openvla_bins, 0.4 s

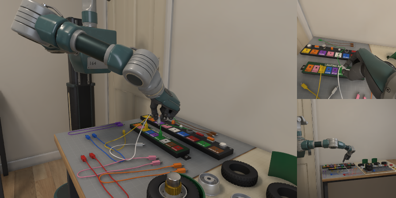R 36 58 620, -20 76 62, 93 -6 36, 0, tips 15 36 124, 16 56 126, 6 45 63, -10 43 56, -22 41 51. Base. Camera 293, 3 -98 -21

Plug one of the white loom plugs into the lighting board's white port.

131 139 134 157 172 145 0 128 128 128 128 128 128 128 128 128 128 128 128 128 128 128 128 128 128
